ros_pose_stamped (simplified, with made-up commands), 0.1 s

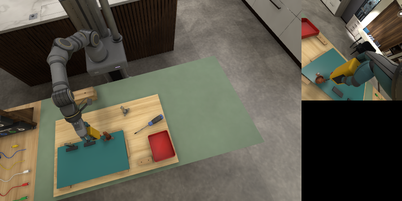R 680 -49 1089, -1 0 -100, 100 0 -1, 36, tips 14 14 104, 18 62 105, 3 62 105. Base. Camera 920 246 1774, -43 4 -90, 25 96 -8
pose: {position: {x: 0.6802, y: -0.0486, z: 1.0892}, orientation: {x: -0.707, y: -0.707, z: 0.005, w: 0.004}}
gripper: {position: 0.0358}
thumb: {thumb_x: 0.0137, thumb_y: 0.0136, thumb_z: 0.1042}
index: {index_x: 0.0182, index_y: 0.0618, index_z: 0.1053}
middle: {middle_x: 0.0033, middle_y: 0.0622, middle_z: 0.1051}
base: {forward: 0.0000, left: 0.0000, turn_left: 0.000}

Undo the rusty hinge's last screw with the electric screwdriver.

pose: {position: {x: 0.6806, y: -0.0482, z: 1.0947}, orientation: {x: -0.707, y: -0.707, z: 0.005, w: 0.003}}
gripper: {position: 0.0207}
thumb: {thumb_x: 0.0156, thumb_y: 0.0467, thumb_z: 0.0938}
index: {index_x: 0.0177, index_y: 0.0413, index_z: 0.0993}
middle: {middle_x: 0.0036, middle_y: 0.0505, middle_z: 0.1017}
base: {forward: 0.0000, left: 0.0002, turn_left: 0.000}
